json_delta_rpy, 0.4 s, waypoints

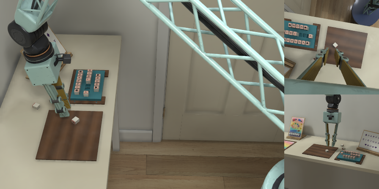R 687 -496 64, -18 0 -98, -2 100 0, 28. Base. Camera 406 424 1035, 1 -71 -70, -100 -2 1

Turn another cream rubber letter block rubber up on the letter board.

{"arm": {"position": {"x": 0.0, "y": 4.8, "z": 0.7}, "rotation": {"roll": -0.1, "pitch": 2.1, "yaw": 16.1}, "grip": 0.14}, "base": {"forward": -0.5, "left": 0.0, "turn_left": 0.0}}
